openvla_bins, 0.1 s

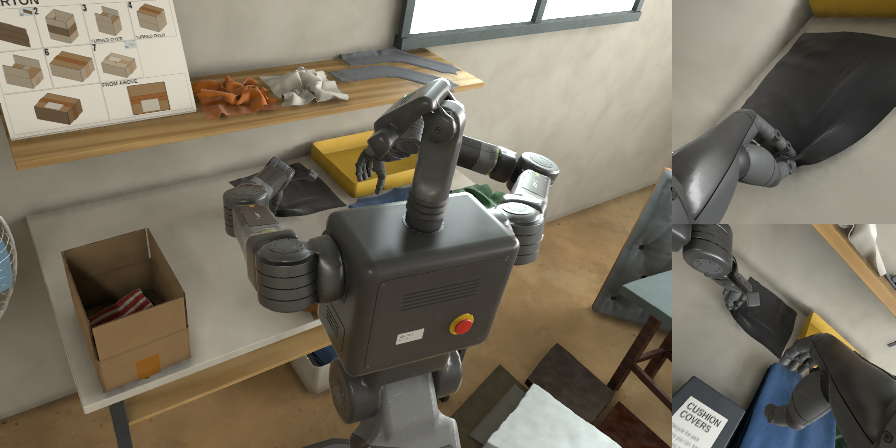R 90 -109 1504, -10 79 60, -55 -55 63, 57, tips 15 11 124, 21 83 125, 4 83 125, -13 84 121, -28 86 110. L -190 -41 1678, -10 79 60, 31 60 -74, 0, tips 15 -37 125, 22 -52 126, 4 -54 125, -12 -47 122, -28 -49 109. Base. Camera 1805, 10 -80 -60

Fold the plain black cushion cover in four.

128 128 128 128 128 128 151 128 128 128 128 128 128 128 128 128 128 128 128 128 128 128 128 128 128 128 128 128 0 128 128 128 128 128 128 128 128 128 128 128 128 128 128 128 128 128 128
